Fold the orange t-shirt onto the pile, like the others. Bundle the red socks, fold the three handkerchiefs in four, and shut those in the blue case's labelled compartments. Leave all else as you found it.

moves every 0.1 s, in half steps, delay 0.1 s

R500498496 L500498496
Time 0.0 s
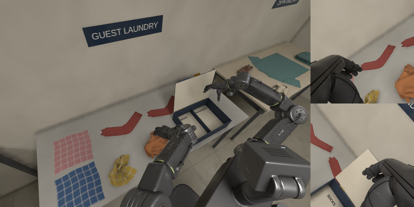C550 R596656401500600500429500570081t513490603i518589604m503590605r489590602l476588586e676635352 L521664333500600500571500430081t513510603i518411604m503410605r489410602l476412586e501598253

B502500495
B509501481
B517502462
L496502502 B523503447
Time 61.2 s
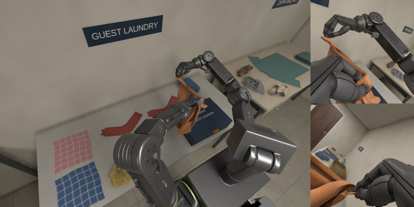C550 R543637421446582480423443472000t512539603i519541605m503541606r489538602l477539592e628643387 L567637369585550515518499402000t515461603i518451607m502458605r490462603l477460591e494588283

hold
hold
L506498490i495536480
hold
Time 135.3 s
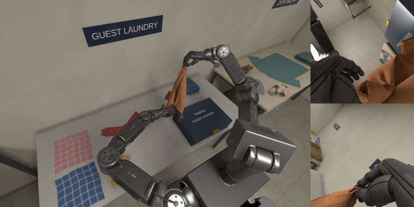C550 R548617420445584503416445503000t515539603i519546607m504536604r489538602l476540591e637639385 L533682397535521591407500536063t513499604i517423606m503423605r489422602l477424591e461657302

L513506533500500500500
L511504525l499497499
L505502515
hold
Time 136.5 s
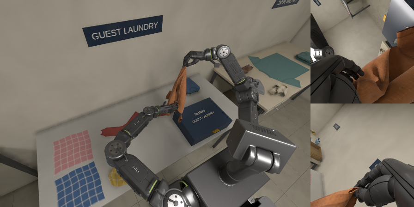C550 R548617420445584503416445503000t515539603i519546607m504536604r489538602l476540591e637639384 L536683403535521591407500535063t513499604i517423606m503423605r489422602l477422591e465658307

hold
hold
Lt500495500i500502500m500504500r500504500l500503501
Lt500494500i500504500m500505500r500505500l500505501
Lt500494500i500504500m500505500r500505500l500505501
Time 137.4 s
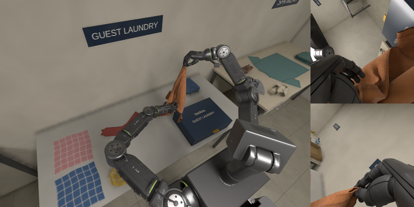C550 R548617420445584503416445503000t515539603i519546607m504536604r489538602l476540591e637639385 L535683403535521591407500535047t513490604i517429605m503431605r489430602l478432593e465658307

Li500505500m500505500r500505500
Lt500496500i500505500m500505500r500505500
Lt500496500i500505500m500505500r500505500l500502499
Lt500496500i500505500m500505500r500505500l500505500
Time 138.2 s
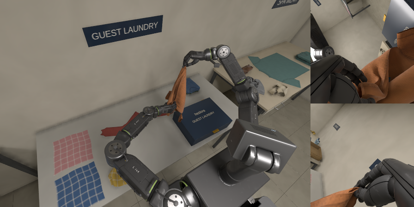C550 R548617420445584503416445503000t515539603i519546607m504536604r489538602l476540591e637639384 L535683403535521591407500536027t513482604i517441606m504443605r489442602l477437592e465658307

Li500506500m500505500r500505500l500505500
Lt500496500i500506500m500505500r500505500l500505500
Lt500496500i500506500m500505500r500505500l500505500
Lt500496500i500506500m500505500r500505500l500505500
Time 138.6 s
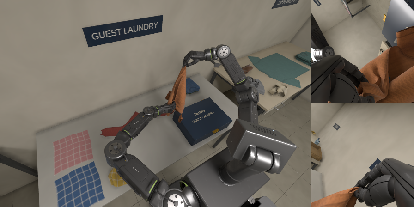C550 R548617420445584503416445503000t515539603i519546607m504536604r489538602l476540591e637639384 L535683403535521591407500536017t513478604i517448606m504449605r489448602l477443592e465658307

Lt500496500i500506500m500505500r500505500l500505500
Lt500496500i500506500m500505500r500505500l500505500
Lt500495500i500507499m500505500r500505500l500505500
Lt500495500i500507499m500505500r500505500l500505500
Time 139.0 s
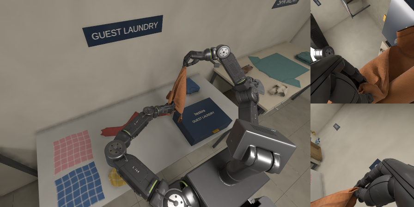C550 R548617420445584503416445503000t515539603i519546607m504536604r489538602l476540591e637639384 L535683403535521591407500536006t513473604i517455606m504454605r489454602l477449592e465658307

Lt500495500i500506498m500506500r500505500l500505500
Lt500494500m500506500r500506500l500505500
Lm500505499l500505500
Lt502477491i499511495m501506496l500506500
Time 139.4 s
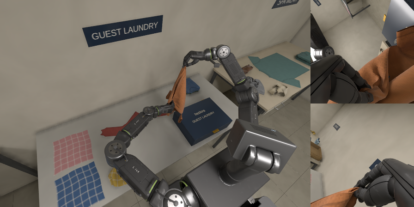C550 R548617420445584503416445503000t515539603i519546607m504536604r489538602l476540591e637639384 L535683403535521591407500536001t513473606i518460605m503459607r489461602l476456592e465658307

Lt505461478i497519489m501511492
Lt508452466i496526483m502515490
Lt508453467l501501500
Li496526483
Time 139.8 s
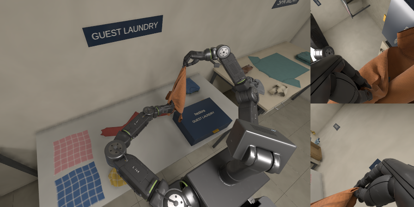C550 R548617420445584503416445503000t515539603i519546607m504536604r489538602l476540591e637639384 L535683403535521591407500536000t513470605i518459605m503461605r489462602l476460592e465658307

Lt507455468
hold
hold
hold
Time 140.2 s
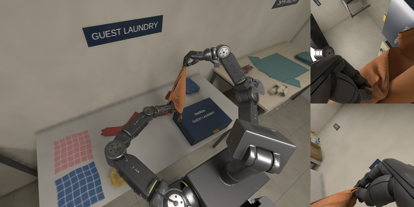C550 R548617420445584503416445503000t515539603i519546607m504536604r489538602l476540591e637639384 L535683403535521591407500536000t513469605i518459605m503461605r489462602l477460592e465658307

hold
hold
hold
hold
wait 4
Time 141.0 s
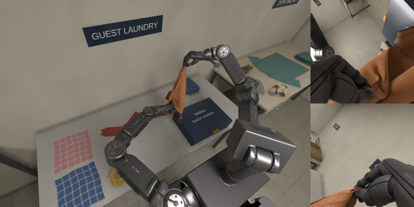C550 R548617420445584503416445503000t515539603i519546607m504536604r489538602l476540591e637639384 L535683403535521591407500536000t513469605i518459605m503461605r489462602l477460592e465658307

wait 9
R499502497 L505492487497494498500
R497504501 L513484478490490497500
R497506501501498498500e496496500 L520474470485482494500
R495506501 L525470466482478492500
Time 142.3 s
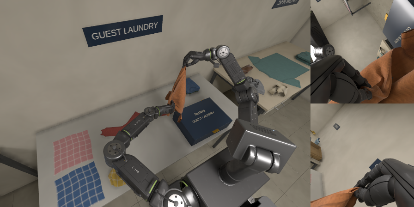C550 R548617421445584502416445503000t515539603i519546607m504536604r489538602l476540591e637639385 L537682401531524592405502532000t513469605i518459605m503461605r489462602l477460592e464657306

R496508502499498497500 L527468462478474490500
R496510502 L528468460477472491500
R495510504501496498500 L528466460476472490500
R495510504 L528464460477472491500
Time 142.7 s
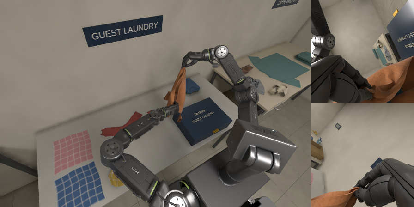C550 R547619422447585502416447503000t515539603i519546607m504536604r489538602l476540591e636638385 L541677395518534592402511515000t513469605i518459605m503461605r489462602l477460592e463648304

R495510504 L529464461477472491500
R495512504500498500500 L529464461477474491500m502513492
R496514502 L531462462473478491500
R496514502499496497500 L532462465471482490500
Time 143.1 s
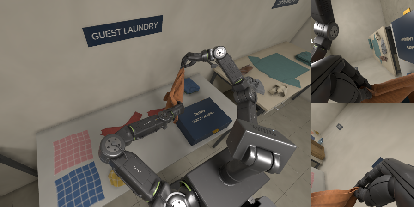C550 R546622423447585501415447501000t515539603i519546607m504536604r489538602l476540591e635640385 L546670388504549587402518495000t513468604i518459605m503461605r489462602l477460592e466631303

R496516502 L532460468468484491500i495527483
R495518504501496498500 L533460471467486490500
R494518503 L533460471467486490500
R495518501500496500500 L533460471467486490500t507457469
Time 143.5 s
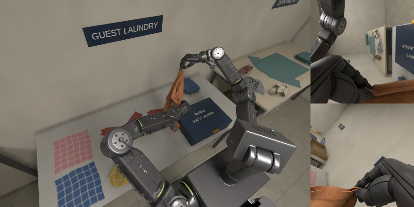C550 R546625425448585500415448499000t515539603i519546607m504536604r489538602l476540591e634641386 L551664383500565576404521482000t513468604i519459605m503461605r489462602l477460592e476613301

R496518502 L535460472467488490500m502514491
R497518501501496498500 L533460471465488489500
R496518502 L535460472465488489500
R496518502501496498500 L534460473468486488500
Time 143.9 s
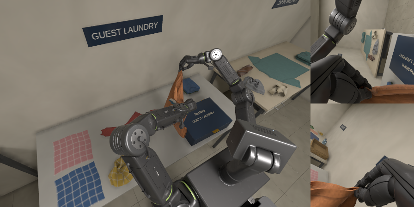C550 R545629426448586499415448497000t515539603i519546607m504536604r489538602l476540591e633643386 L558658378499580561407522470000t513468604i519459605m503461605r489462602l477460592e492594294

R496520502 L536460474468486488500
R497520501 L536460477469488486500e641442452
R497522501501498498500 L537460475470490485500e614464462
R500522500501496498500 L537462475469492482500e574482476
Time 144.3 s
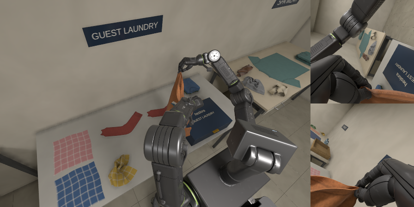C550 R545633427449586498414448496000t515539603i519546607m504536604r489538602l476540591e633645387 L565651373502590544412522459000t513468604i519459605m503461605r489462602l477460592e517582285

R497524501 L537464475470492480500e547492486
R498524499499496497500 L538466478469494477500e530496496
R500522500 L540468479469494477500e517500503
R503520499501496498500 L539470481472494477500e508502507
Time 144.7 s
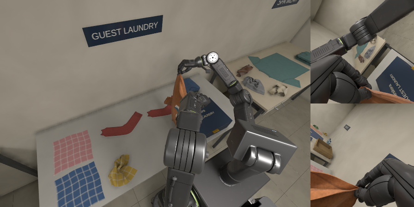C550 R545637427450586497414450494000t515539603i519546607m504536604r489538602l476540591e633647387 L572645369513596527416525451000t513468604i519459605m503461605r489462602l477460592e524581283

R503518499 L536472482476494481500e498502508
R501516498 L532476481481496485500e493502508
R499510497 L520482486e493502508
Lt508457469
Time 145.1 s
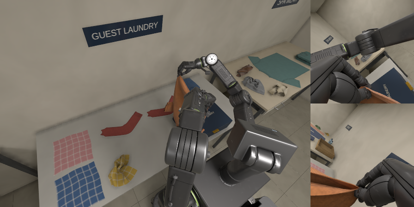C550 R545640428450586496414450493000t515539603i519546607m504536604r489538602l476540591e633648387 L577642367520597515420526446000t512467604i519459605m503460605r489462602l477460592e524581283

hold
hold
R500498496
hold
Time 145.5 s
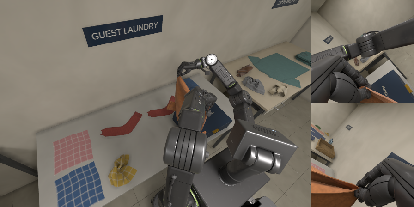C550 R545641428450587496414450493000t515539603i519546607m504536604r489538602l476540591e633648387 L578641366521597515420526446000t512467604i519459605m503460605r489462602l477460592e523581283

hold
hold
hold
hold
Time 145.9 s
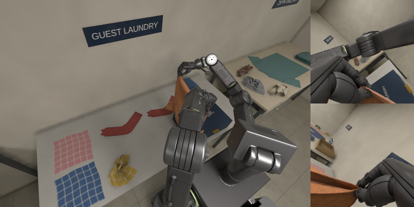C550 R545641428450587496414450493000t515539603i519546607m504536604r489538602l476540591e633648387 L578641366521597515420526446000t512467604i519459605m503460605r489462602l477460592e523581283

R497498494
hold
hold
hold
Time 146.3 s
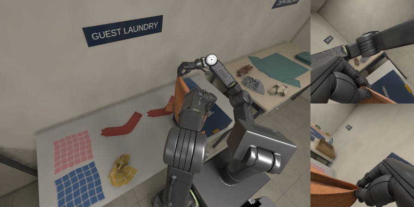C550 R545641428450587496414450493000t515539603i519546607m504536604r489538602l476540591e633648387 L578641366521597515420526446000t512467604i519459605m503460605r489462602l477460592e523581283

hold
hold
hold
hold
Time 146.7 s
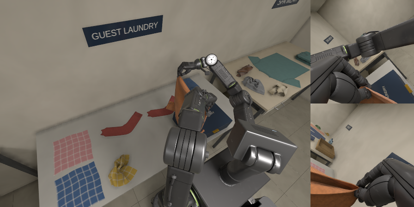C550 R545641428450587496414450493000t515539603i519546607m504536604r489538602l476540591e633648387 L578641366521597515420526446000t512467604i519459605m503460605r489462602l477460592e523581283

hold
hold
hold
hold
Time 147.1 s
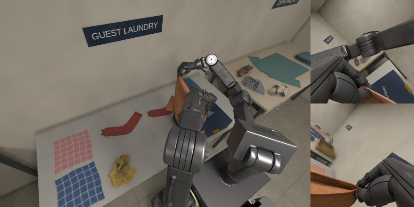C550 R545641428450587496414450493000t515539603i519546607m504536604r489538602l476540591e633648387 L578641366521597515420526446000t512467604i519459605m503460605r489462602l477460592e523581283

hold
hold
hold
hold
hold
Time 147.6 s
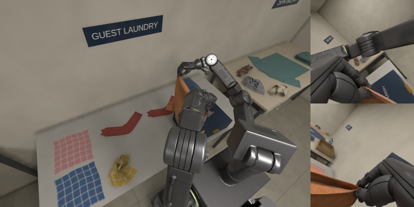C550 R545641428450587496414450493000t515539603i519546607m504536604r489538602l476540591e633648387 L578641366521597515420526446000t512467604i519459605m503460605r489462602l477460592e523581283

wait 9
R499500497 L500502496
R499510497e497508501 L500510496e500514504
R500526496e497524501 L500526496e500530504
R500544496e497542501 L499544497e500546504
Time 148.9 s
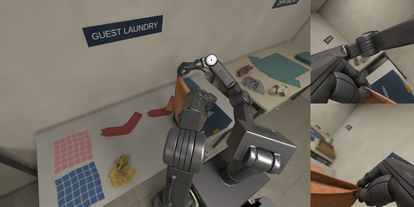C550 R545642428450587496414450493000t515539603i519546607m504536604r489538602l476540591e633649387 L578642366521597515420526446000t512467604i519459605m503460605r489462602l477460592e523582283

R500558496e497554501 L499558497e498554508
R498562496e497558501 L499564497e497556510
R498556496e497556501 L499558497e499554506
R498552496e497552501 L498552496e500552504
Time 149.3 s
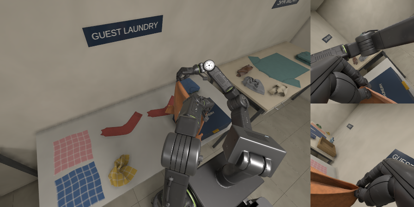C550 R545652428450587496414450493000t515539603i519546607m504536604r489538602l476540591e634657387 L578652366521597515420526446000t512467604i519459605m503460605r489462602l477460592e523590284

R499548495e496550500 L499546495e501552503
R500548496e496550500 L499548495e501552503
R500548496e495550501 L500548496e501552503
R500544496e495548501 L499546497e502552504
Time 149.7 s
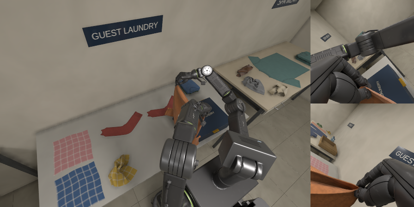C550 R545661428450587496414450493000t515539603i519546607m504536604r489538602l476540591e634666387 L578661366521597515420526446000t512467604i519459605m503460605r489462602l477460592e522599284

R499536497e492542502 L499536497e505550499
hold
hold
hold
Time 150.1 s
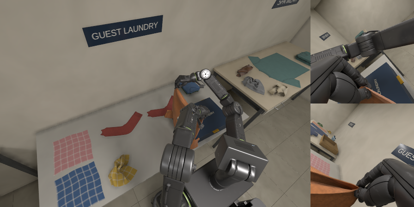C550 R545667428450587496414450493000t515539603i519546607m504536604r489538602l476540591e633674387 L578667366521597515420526446000t512467604i519459605m503460606r489462602l477460592e523607283

hold
hold
hold
hold
R491508492 L493520492500502500500e478506515
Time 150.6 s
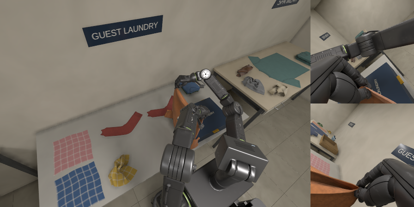C550 R545667428450587496414450493000t515539603i519546607m504536604r489538602l476540591e633674387 L578667366521597515420526446000t512467604i519459605m503460606r489462602l477460592e523607283

R481518489 L490542485500504500500e451514525
R467530485498500499500 L478560478500508500500e422522535
R454536480498502499500t505538471 L468568475501510498500e406532538
R443544471500504500500 L454568468500510496500e390540534
